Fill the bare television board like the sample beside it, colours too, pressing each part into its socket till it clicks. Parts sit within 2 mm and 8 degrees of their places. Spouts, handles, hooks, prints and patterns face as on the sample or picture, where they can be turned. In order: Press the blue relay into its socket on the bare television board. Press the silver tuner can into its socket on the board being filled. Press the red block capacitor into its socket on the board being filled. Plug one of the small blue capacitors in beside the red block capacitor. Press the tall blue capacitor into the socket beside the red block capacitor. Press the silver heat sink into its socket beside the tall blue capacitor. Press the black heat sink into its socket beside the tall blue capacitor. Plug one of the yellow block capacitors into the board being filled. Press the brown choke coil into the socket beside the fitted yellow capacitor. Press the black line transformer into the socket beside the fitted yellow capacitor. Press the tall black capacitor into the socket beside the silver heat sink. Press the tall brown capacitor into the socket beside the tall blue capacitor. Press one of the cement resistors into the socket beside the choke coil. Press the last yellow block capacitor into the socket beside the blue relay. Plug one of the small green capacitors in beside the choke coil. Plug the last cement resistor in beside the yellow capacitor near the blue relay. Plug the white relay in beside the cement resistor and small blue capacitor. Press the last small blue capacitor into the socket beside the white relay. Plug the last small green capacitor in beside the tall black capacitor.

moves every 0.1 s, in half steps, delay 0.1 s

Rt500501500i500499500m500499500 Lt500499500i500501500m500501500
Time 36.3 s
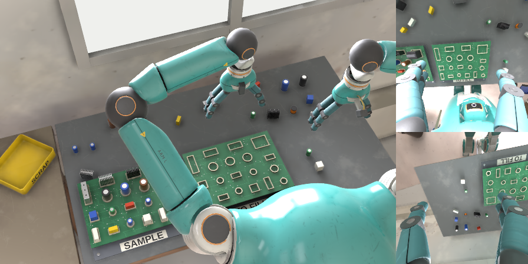C556 R592758436500600500402500479126t500425646i512574647m488574647e665714435 L524761448501600500598499522126t500575645i512426647m488426647e460716412

R501496504t500509500i500491500m500491500 L497498503t500491500i500509500m500509500
R500490513500502500500t500512500i500488500m500488500 L492492506500502500500t500488500i500512500m500512500
R499494525t500511499i500489499m500489499 L484496512500504500500t500489500i500511500m500511500
R500506535500502500500t500508499i500490499m500490499 L476508518500506500500t500492500i500511500m500511500
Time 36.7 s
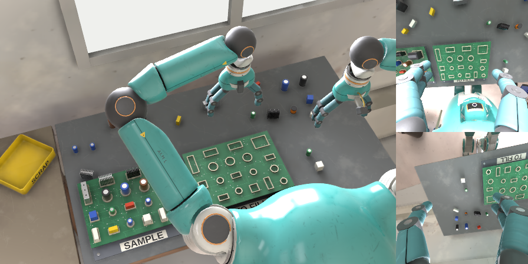C556 R592757439500600500402500479108t500437646i512562647m488562647e664714436 L523760450501600500598499520108t500563646i512438647m488438647e459717412

R500516542500504500500t500506500i500489500m500489500 L473518521500506500500t500494500i500511500m500511500
R500520542500504500500t500506500i500488500m500488500 L473522519500508500500t500494500i500511500m500511500
R501522540500504500500t500506500i500488500m500488500 L473524519500508500500t500494500i500511500m500511500
R501524540500504500500t500507500i500488500m500488500 L476524518500508500500t500493500i500511500m500511500
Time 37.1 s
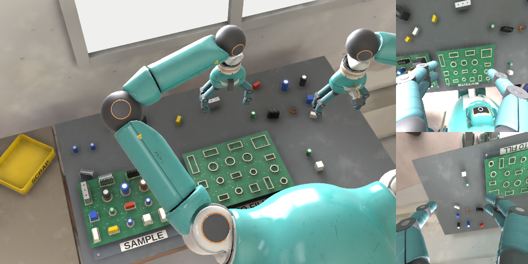C556 R592761448500600499402500482086t500445646i512548647m488548647e664717438 L517764454501600500599499515087t500556646i512451647m488451647e456720411

R499526539502504501500t500508500i500488500m500488500 L476524518500506500500t500492500i500511500m500511500
R499526539502504501500t500509500i500488500m500488500 L476524518500506500500t500492500i500512500m500512500
R499526537500506500500t500509500i500488500m500488500 L476526518500508500500t500491500i500512500m500512500
R501526538t500509500i500488500m500488500e496506507 L476526518500508500500t500491500i500512500m500512500
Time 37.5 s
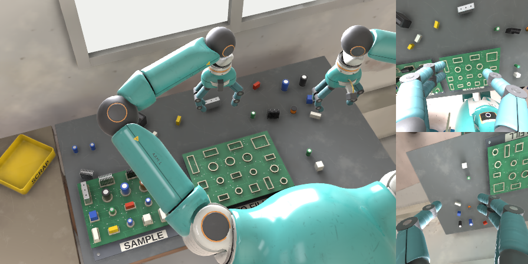C556 R591766456500600499401500486062t500455646i512533647m488533647e663720440 L511770458501600500600499510064t500546646i512465647m488465647e453724411

R501528538500504500500t500509500i500495500m500495500 L476526518500508500500t500491500i500512500m500512500
R499526537502504501500t500512500i500495500m500495500 L476526518502508501500t500489500i500507500m500507500
R499528537502504501500t500512500 L478528518500508500500t500488499i500506499m500506499
R500528535502504499500t500501500i500499500m500499500 L478526518500506500500t500487500i500505500m500505500
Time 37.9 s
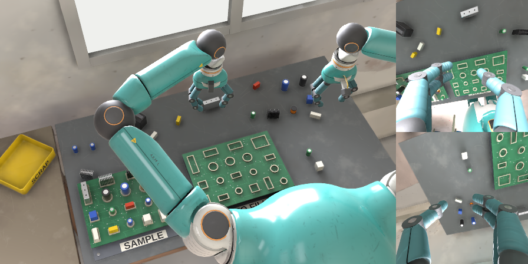C556 R591772464500600499401500488041t500468646i512526647m488526647e662722442 L506776462501600500600499504040t500533646i512476647m488476647e451728411

R500528535500504500500t500507498i500492498m500492498 L478526518500506500500t500497500i500502500m500502500
R500528535500504500500t500505500i500499500m500499500 L476526516500508500500t500493498i500508498m500508498
R501528538500506500500t500509498i500495499m500495499 L476526516500508500500t500495500i500501500m500501500
R500528535t500516495i500490497m500490497 L478528516500508500500t500492498i500505499m500505499
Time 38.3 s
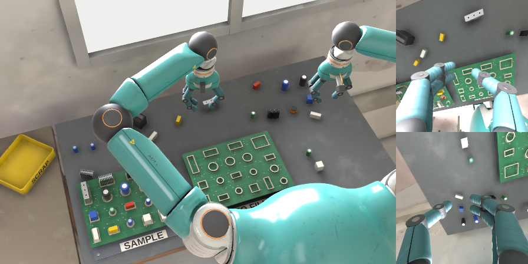C556 R591778472500600499400500492031t500474645i512522646m488522646e660725445 L501781465501600500600499498025t500524645i512482646m488482646e450731411

R500530535502504501500t500500501i500502501m500502501 L478528516502508501500t500485495i500510497m500510497
R500530535502504501500 L478528516502508501500t500500501i500498501m500498501
R502530536500504500500i500507502m500507502e489506509 L478528516500506500500t500504502
R500530535500504500500 L478528516500506500500i500493502m500493502e496508499
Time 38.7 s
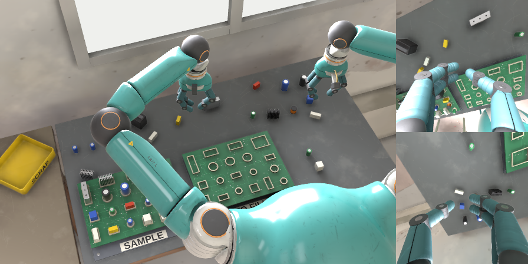C556 R591785480500600499400500495031t500475646i512523647m488523647e658728447 L496787469501600500600499493020t500519645i512483646m488483646e448734411

R500530535502504501500 L478528516500508500500
R500530534502504501500 L478528516500508500500
R500532534500504500500 L479530515500508500500
R498532533500504500500 L479530515500508500500
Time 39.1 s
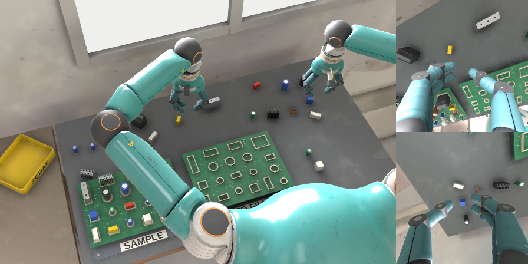C556 R591792488500600500400500498032t500475646i512524647m488524647e656731450 L492794472501600500599499487025t500521645i512480647m488480647e448737411

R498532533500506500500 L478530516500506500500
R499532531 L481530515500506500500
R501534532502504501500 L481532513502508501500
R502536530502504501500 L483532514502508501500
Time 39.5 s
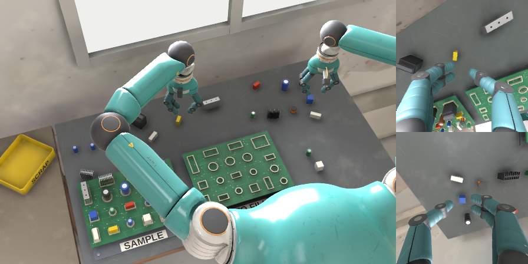C556 R591799495500600500400500501033t500475646i512524647m488524647e653735453 L487800476501600500598499482025t500521645i512480647m488480647e447740412

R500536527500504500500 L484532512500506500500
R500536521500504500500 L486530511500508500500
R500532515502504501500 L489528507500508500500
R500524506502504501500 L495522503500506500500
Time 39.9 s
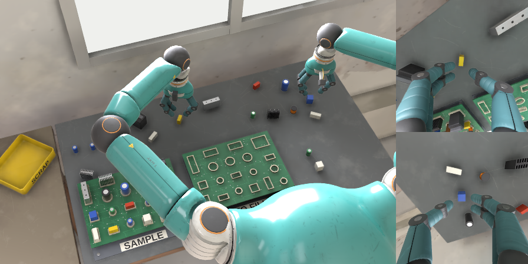C556 R591806499500600500400500504033t500475646i512524647m488524647e651739455 L484807478500600500597499476025t500521645i512480647m488480647e447744413

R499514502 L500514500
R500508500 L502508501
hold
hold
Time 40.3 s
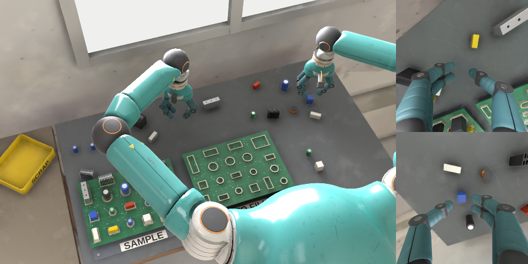C556 R591809500499600500400499505033t500475646i512524647m488524647e650740455 L484809478501600500597499475025t500521645i512480647m488480647e447745413

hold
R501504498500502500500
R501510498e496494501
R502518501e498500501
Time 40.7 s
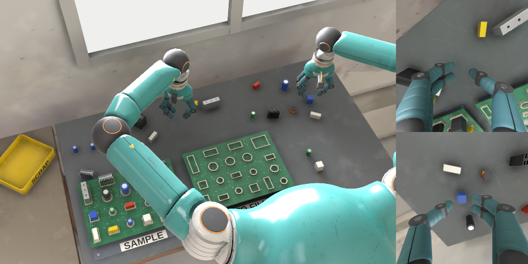C556 R591810499500600500400500506033t500475646i512524647m488524647e650739455 L484809478500600500597500475025t500521645i512480647m488480647e447745413

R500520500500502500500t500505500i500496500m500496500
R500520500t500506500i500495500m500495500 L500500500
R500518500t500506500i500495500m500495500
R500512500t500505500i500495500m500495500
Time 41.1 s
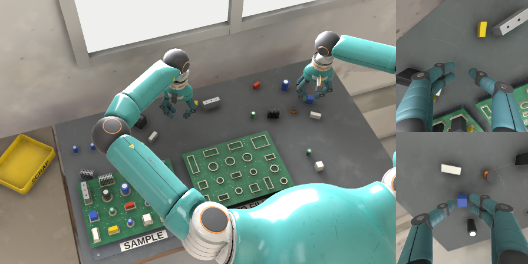C556 R591814499500600500400500507023t500480646i512520647m488520647e650741455 L484809478501600500597499475025t500521645i512480647m488480647e447745413

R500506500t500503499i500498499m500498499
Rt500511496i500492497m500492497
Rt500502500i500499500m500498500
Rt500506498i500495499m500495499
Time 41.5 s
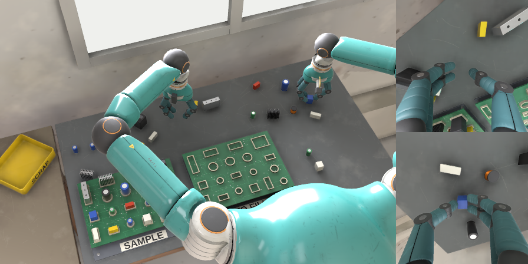C556 R591814499500600500400500507016t500484645i512517646m488517646e650741455 L484809478501600500597499475025t500521645i512480647m488480647e447745413

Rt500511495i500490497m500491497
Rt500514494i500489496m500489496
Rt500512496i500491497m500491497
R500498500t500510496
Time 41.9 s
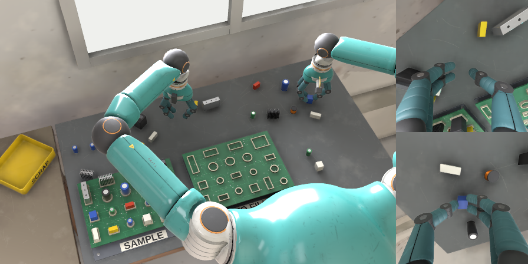C556 R591814499500600500400500507014t500485645i512516646m488516646e650741455 L484809478501600500597499475025t500521645i512480647m488480647e447745413

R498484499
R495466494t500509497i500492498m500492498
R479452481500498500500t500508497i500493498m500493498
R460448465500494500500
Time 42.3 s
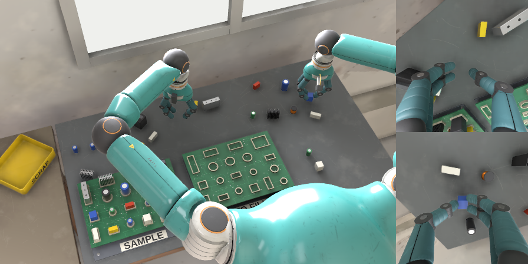C556 R589808498500600500400500507014t500485645i512516646m488516646e650739455 L484809478500600500597500475025t500521645i512480647m488480647e447745413

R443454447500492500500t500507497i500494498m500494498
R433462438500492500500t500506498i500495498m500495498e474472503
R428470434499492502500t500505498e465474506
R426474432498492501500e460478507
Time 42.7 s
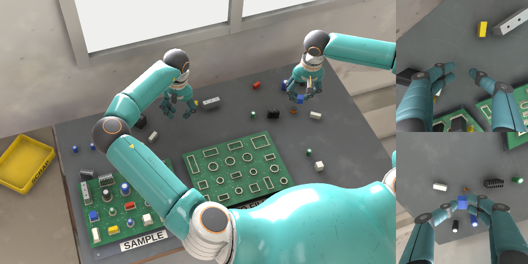C556 R576800485499600501400499501015t500484645i512516646m488516646e645733456 L484809478501600500597499475025t500521645i512480647m488480647e447745413

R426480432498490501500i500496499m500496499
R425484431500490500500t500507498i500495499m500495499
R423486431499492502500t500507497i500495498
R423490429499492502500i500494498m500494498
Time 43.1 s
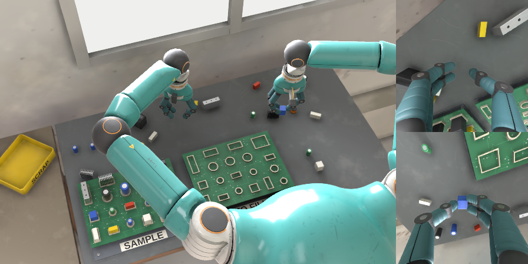C556 R560796470499600500400499494015t500484645i512516646m488516646e634731458 L484809478500600500597500475025t500521645i512480647m488480647e447745413

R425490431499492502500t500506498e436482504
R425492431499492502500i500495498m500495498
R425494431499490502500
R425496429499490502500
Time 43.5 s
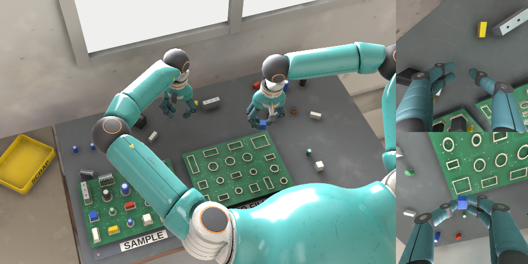C556 R543794455498600500401498487015t500484645i512516646m488516646e619728458 L484809478501600500597499475025t500521645i512480647m488480647e447745413

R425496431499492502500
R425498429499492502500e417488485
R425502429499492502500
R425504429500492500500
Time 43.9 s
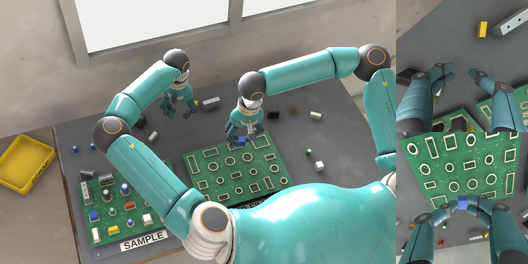C556 R527794439497600500402497481015t500484645i512516646m488516646e602726455 L484809478500600500597500475025t500521645i512480647m488480647e447745413

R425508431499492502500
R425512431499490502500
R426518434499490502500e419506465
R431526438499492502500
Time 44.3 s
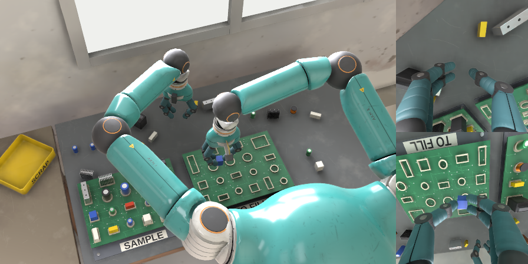C556 R511797425497600499403497474015t500484645i512516646m488516646e583728449 L484809478500600500597500475025t500521645i512480647m488480647e447745413

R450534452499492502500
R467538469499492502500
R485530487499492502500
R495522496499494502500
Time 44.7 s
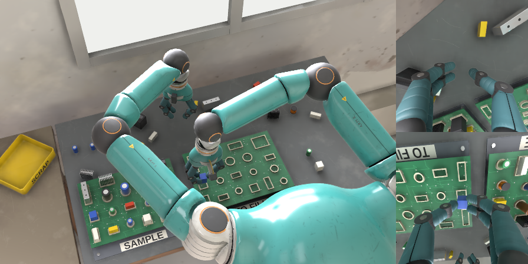C556 R503804417497600499405496469015t500484645i512516646m488516646e574732445 L484809478500600500597500475025t500521645i512480647m488480647e447745413

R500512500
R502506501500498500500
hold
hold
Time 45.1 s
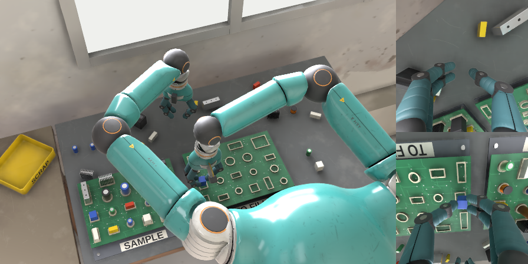C556 R503805417496600499406496467015t500484645i512516646m488516646e574733445 L484809478501600500597499475025t500521645i512480647m488480647e447745413

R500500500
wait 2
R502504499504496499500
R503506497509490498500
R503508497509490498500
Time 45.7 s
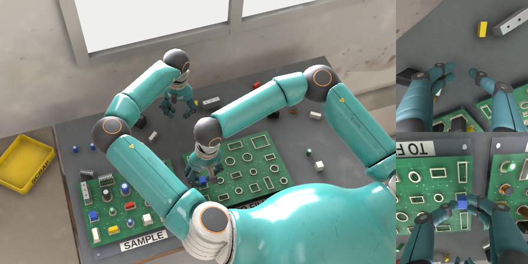C556 R504806417497600502407498464015t500484645i512516646m488516646e573733445 L484809478501600500597499475025t500521645i512480647m488480647e447745413

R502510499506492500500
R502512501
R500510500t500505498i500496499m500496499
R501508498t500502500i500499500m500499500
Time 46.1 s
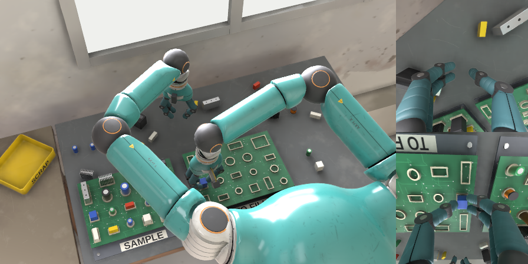C556 R504808417497600504408499460015t500484645i512516646m488516646e573733444 L484809478501600500597499475025t500521645i512480647m488480647e447745413

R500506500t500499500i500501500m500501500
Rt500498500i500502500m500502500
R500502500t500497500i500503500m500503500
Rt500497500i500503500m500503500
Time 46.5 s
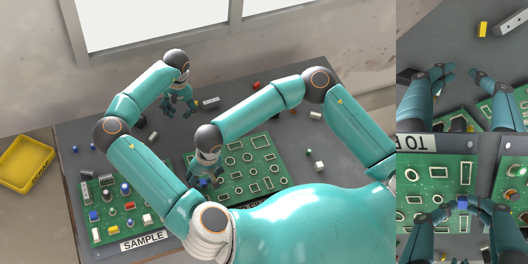C556 R504809417497600504408499460019t500482646i512518646m488518646e572734444 L484809478501600500597499475025t500521645i512480647m488480647e447745413

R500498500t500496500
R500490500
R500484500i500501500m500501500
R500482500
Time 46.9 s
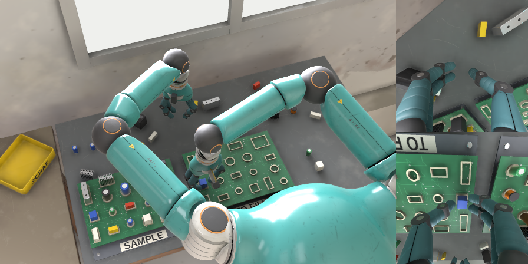C556 R504808417497600504408499460025t500478646i512520646m488520647e573733444 L484809478501600500597499475025t500521645i512480647m488480647e447745413

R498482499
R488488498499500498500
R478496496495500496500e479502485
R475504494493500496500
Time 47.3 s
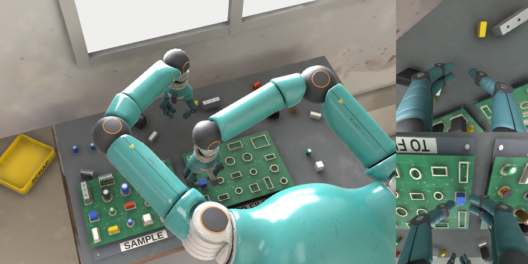C556 R502805416498600503408499460026t500478646i512521646m488521647e571732443 L484809478500600500597500475025t500521645i512480647m488480647e447745413

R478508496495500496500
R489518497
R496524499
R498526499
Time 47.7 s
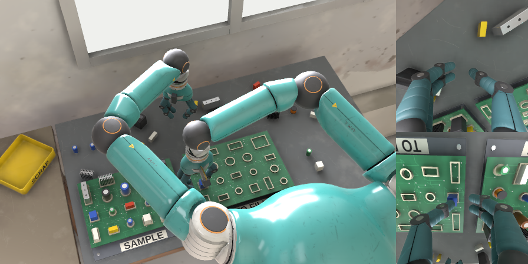C556 R499807415500600500408500461026t500478645i512521646m488521647e568735441 L484809478500600500597500475025t500521645i512480647m488480647e447745413

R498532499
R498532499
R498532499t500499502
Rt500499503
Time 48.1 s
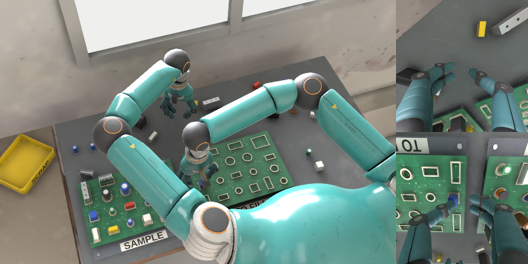C556 R499807415501600501408502461025t500479643i512521646m488521647e567735440 L485809478500600500597500475025t500521645i512480647m488480647e447745413

hold
R498528499t500498504 L498500501
R498514499 L498496501
R498496499t500494504i500503500m500503500 L499492504
R499482502t500493503 L502488507
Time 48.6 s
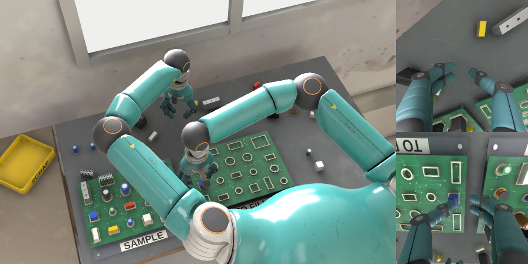C556 R499807415502600501408502460025t500479646i512521646m488521647e567735440 L484809478500600500597500475025t500521645i512480647m488480647e447745413

R506466508i500503500m500503500 L506486508500502500500
R524456524499504502500t500499498e535470517 L510488509
R543458544499506502500t500502498e552468528 L509492511
R560464564498508499500t500502498e570478540 L509494513
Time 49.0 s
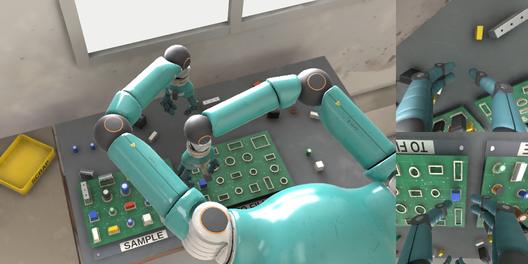C556 R502800419500600501407500462034t500473647i512524646m488524647e574730444 L486806480501600500597499474025t500521645i512480647m488480647e449744415

R569472575498508499500e577486542 L511494514
R574480581500510500500e586488540 L512496514
R576484579500510500500e588490535 L512496514
R576486579500510500500 L511496514
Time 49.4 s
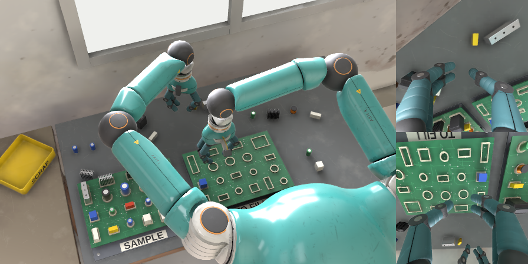C556 R517794435499600500405499468032t500475646i512524646m488524647e592727453 L488805483501600500597499474025t500521645i512480647m488480647e452744417

R576490579501510498500 L511500514
R576490581501510498500 L510500516
R574492581501510498500 L511502514
R576494581500510500500e577500508 L511504514
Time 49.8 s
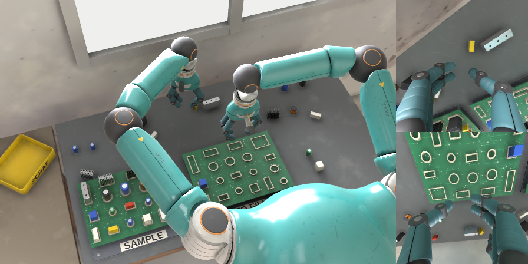C556 R533791453500600500403500476032t500475646i512524646m488524647e610728458 L490805486501600500597499474025t500521645i512480647m488480647e455744420

R576494579500508500500e570500504 L511504514500502500500
R576494581501508498500e568506502 L511508512
R576496581501510498500e563510500 L507512511
R576496581500510500500e557504496 L504512507
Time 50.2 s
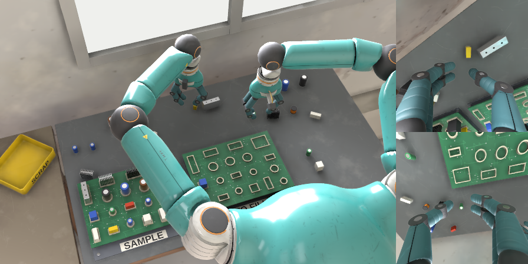C556 R550790470500600500402500482032t500475646i512524646m488524647e625729458 L493806488500600500596499473025t500521645i512480647m488480647e458745422

R575496579500510500500 L503514503
R570498573501510498500 L502514501
R563498567501510498500 L500510500
R548498550500508500500 L500506500
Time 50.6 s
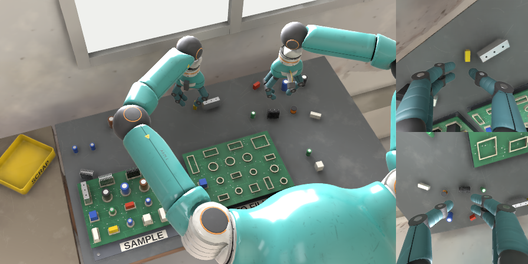C556 R565790487500600499401500489032t500475646i512524646m488524647e635731457 L493809489501600500596499473025t500521645i512480647m488480647e458747423

R532498533502506501500
R516500517
hold
hold
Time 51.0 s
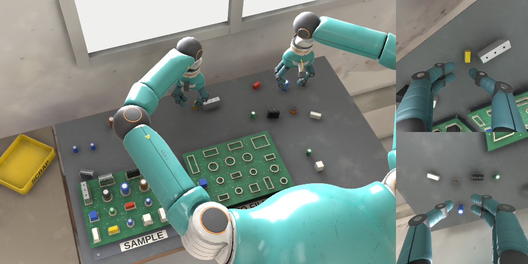C556 R571789493500600500400500493032t500475646i512524646m488524647e637732457 L493809489501600500596499473025t500521645i512480647m488480647e458747423

hold
L502494501500508500500t500502500i500498500m500498500
L504486501500516500500
L511482503502522501500e509484505
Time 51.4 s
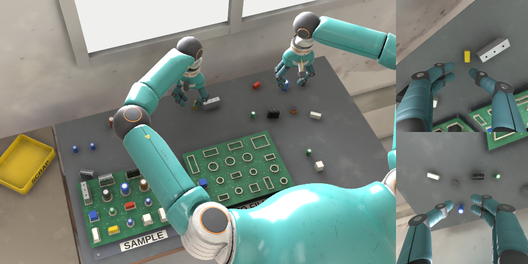C556 R571789493500600500400500493032t500475646i512524646m488524647e637732457 L494808489500600500595499468027t500523645i512478647m488478647e459746423

L519482506500526500500
L525482507500530500500
L527486508500534500500
L527488508500534500500
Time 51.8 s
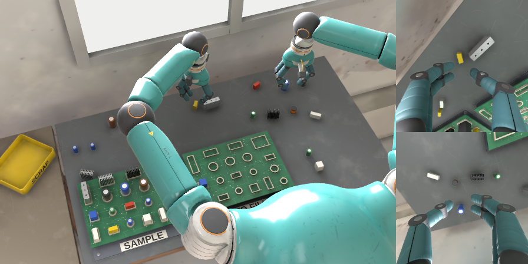C556 R571789493500600500400500493032t500475646i512524646m488524647e637731457 L498804491500600500585500448029t500523645i512478647m488478647e462744425

L527490506500534500500
L529492507500534500500
L531494509500534500500
L531496509500534500500
